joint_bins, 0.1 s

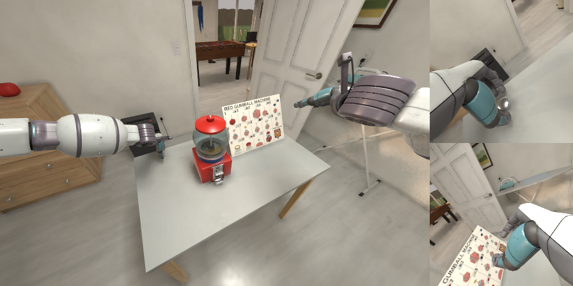R joints 113 75 -79 133 32 -79 146, 720 -334 1142, 74 35 -57, 43 -90 0, 27, tips 21 25 153, 22 92 155, 9 54 93. L joints 120 49 -119 95 44 -53 90, 827 317 778, 2 1 -100, -95 -32 -2, 50, tips 21 -23 153, 34 -93 155, 9 -93 154. Torso joints 417. Base. Head 0 41. Camera 227 0 1377, 75 0 -66, 0 -100 0

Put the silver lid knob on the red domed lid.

128 128 128 128 128 128 128 60 128 128 128 128 128 128 128 128 128 128 128 128 128 128 128 128 107 128 128 128 128 128 128 128 128 128 128 128 128 128 128 128
